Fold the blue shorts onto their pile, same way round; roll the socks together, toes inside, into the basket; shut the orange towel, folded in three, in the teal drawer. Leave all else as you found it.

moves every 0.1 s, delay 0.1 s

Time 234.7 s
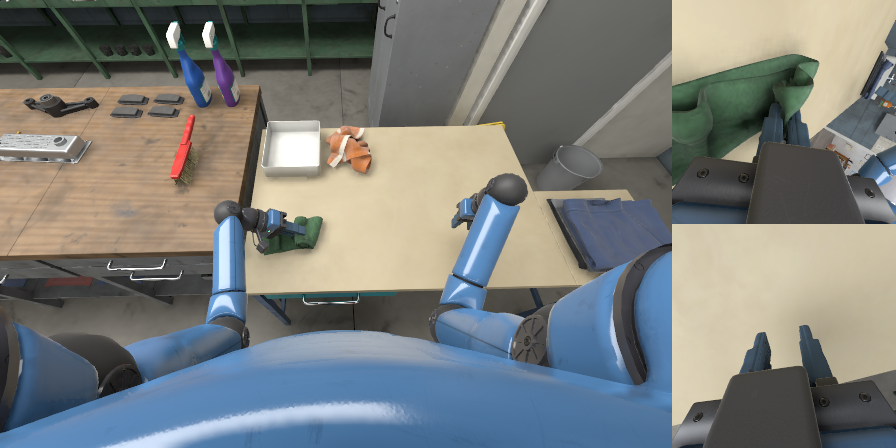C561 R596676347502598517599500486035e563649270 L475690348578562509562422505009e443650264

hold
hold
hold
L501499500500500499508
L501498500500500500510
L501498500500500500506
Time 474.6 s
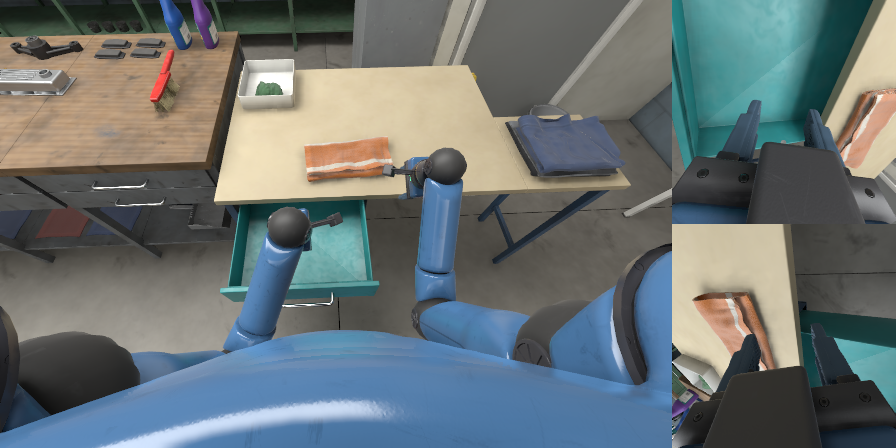C561 R549654369489587547507548413060e555649275 L480660334501591542492459591051e449652250

R497502515499499500500 L502500528
R497503515499500500503 L502500528500500499500
R497503514499500500500 L502500527
R497503514499499500504 L502501527500500500504
R497503515499499500500 L502501528
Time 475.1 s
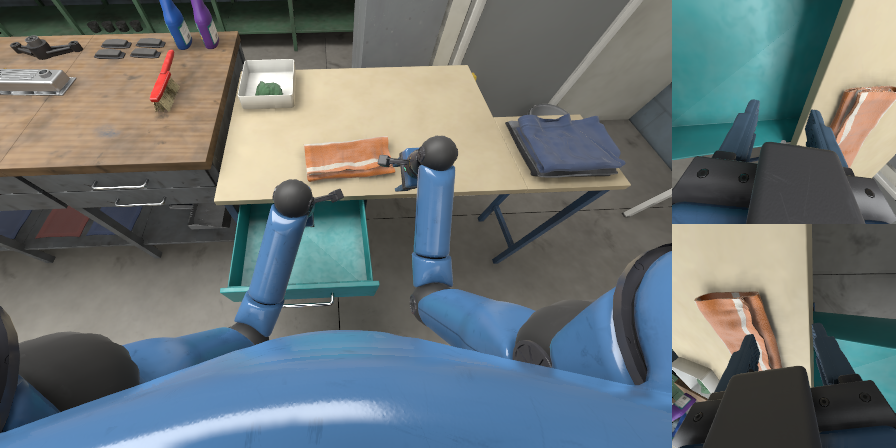C561 R548656377489589545509546412064e554646282 L481661350501591541492459591059e454650262

R497503515499500500500 L502501528500499499500
R497504515499500500500 L502501528
R497504515 L502501528500500499503
R497504515499499500500 L501502529
R497504515499499500503 L502502529
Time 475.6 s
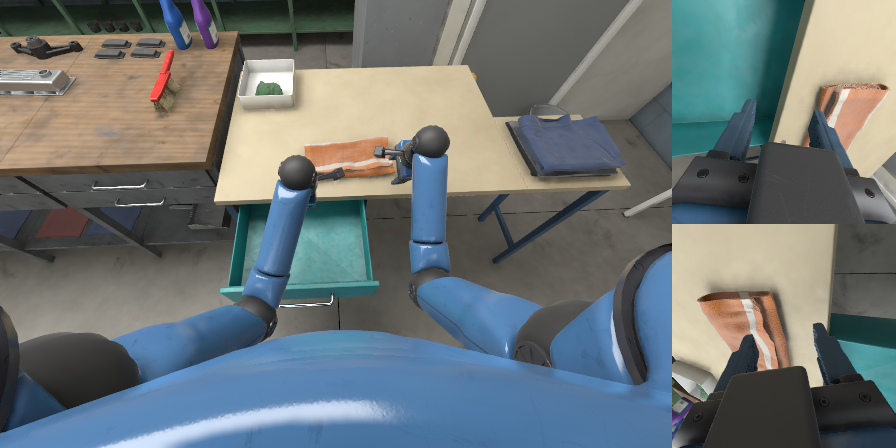C561 R546658385488590543509544411064e554643289 L483662366502591540490460591062e457646275

R497504515499500500500 L503503529500500500500
R497504515499500500500 L502503529500499499504
R496505515 L501503529500499499500
R496505515499499500500 L501503527
R497504514 L502503524
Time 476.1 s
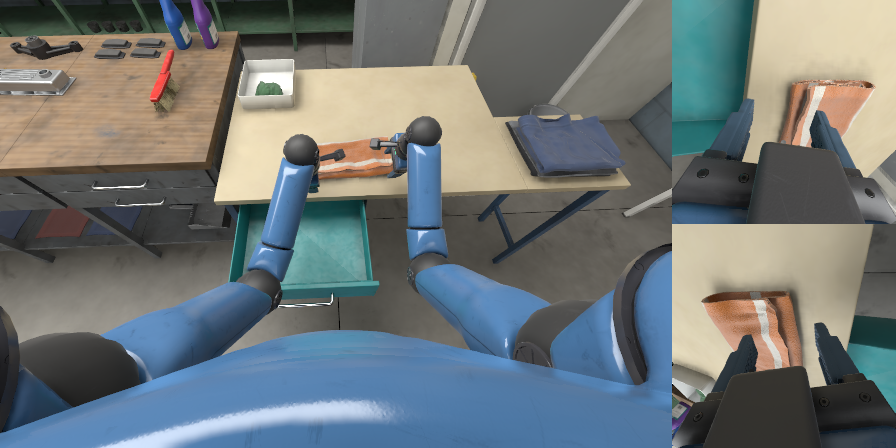C561 R544661394488591541510542410067e553640296 L484664382502592540489461591066e460640287

R498503511499500500500 L502503521500500500500
R499502508 L501502515
R499501505 L500501509500500499503
L500500504
hold
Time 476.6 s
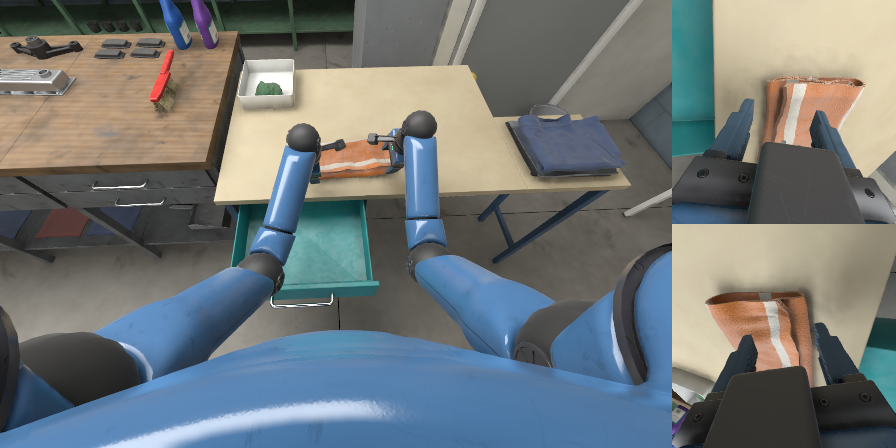C561 R543663399488591539511541409067e553637300 L484665391502592539489461592066e461635295

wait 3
R500500500
hold
hold
R500501500499500499500 L500501500499500500500
R500503501497500499500 L501501501498500500497
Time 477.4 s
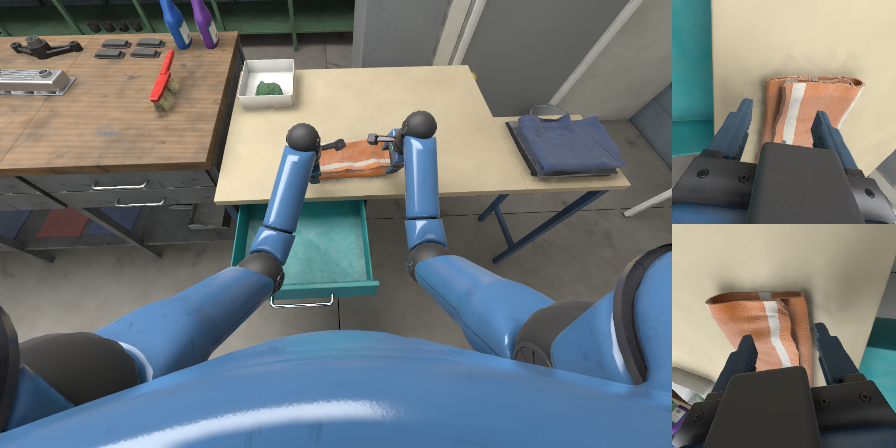C561 R543663399488591539511541409067e553637301 L485665391503592539489461592069e461635295

R500504501496500499500 L501502503496500500500
R500506501495500499497 L501503503495500500500
R500508502494500499500 L501505503494500499500
R500509502493500499500 L501506503494500499496
R500510501492500499496 L501507503494500499500
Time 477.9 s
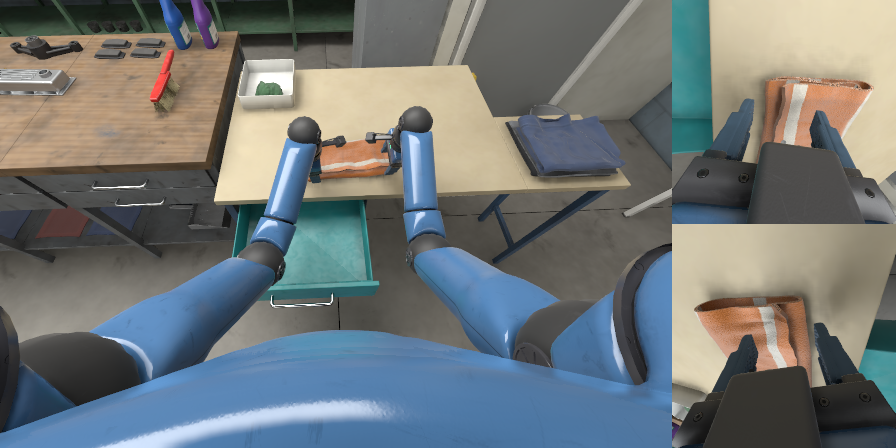C561 R543666400490595531511532406064e552634305 L485667393503595531489470595062e462632299

R500509501493500499497 L501507502494500499500
R500509500494500499500 L501508502494500500500
R500509500495500500500 L500508502495500500500
R500509500495500500500 L500508501496500499500
R500508500496500499500 L500508500496500499500
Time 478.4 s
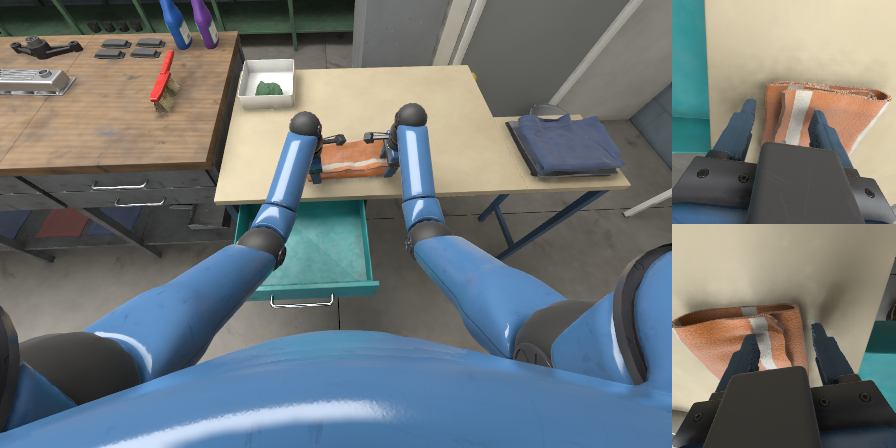C561 R543672400491598519512520403061e552629310 L486672394504598520489480597062e463627305

R500506500497500499500 L500506500497500500500
R500503500 L500503500498500500500
R500501500
hold
hold
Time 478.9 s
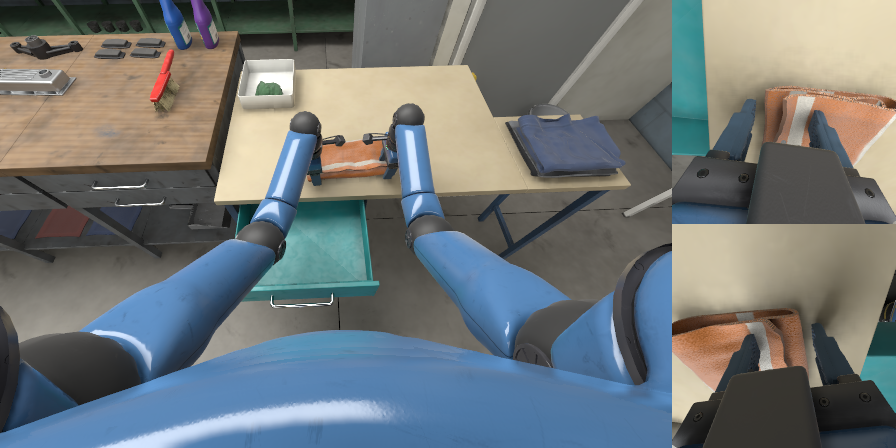C561 R543674400492599515512516402061e551627312 L486674394505599516488484598062e463624307

hold
R500500500 L500501500
R500502500 L500502500
R500503500
R500502500 L501501500
R500502500
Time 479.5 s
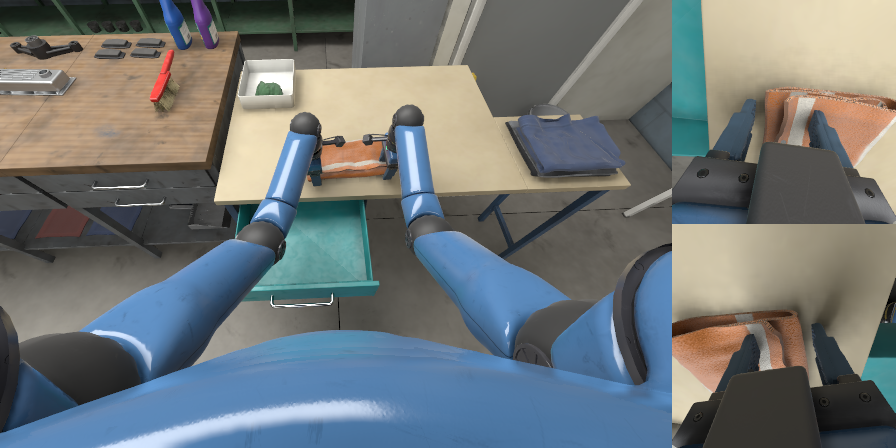C561 R543675401492599515512516402061e551627312 L486675394505599516488484598062e463624307

L500501500
R500501500
R500502500 L500502500
R499502501500500500494 L500502501500500500493
R499502502501500501500 L500501502501500500500
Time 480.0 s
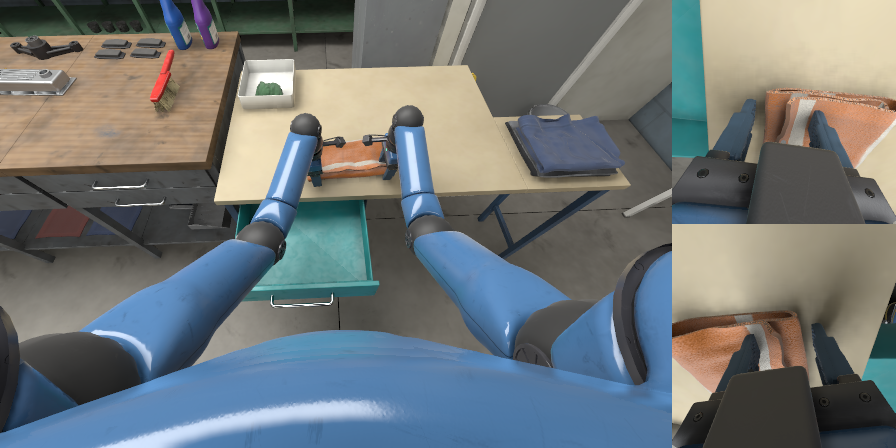C561 R543676401492598515512516402061e552627313 L486676394505599516488484598062e463624308

R499502502502500501488 L500500502502500500487
R500502503503500500500 L500501502503500500500
R500502503503500500493 L500501502503500500492
R500502503503500501500 L500502503503500500500
R500502502503500501490 L500503503502500501496
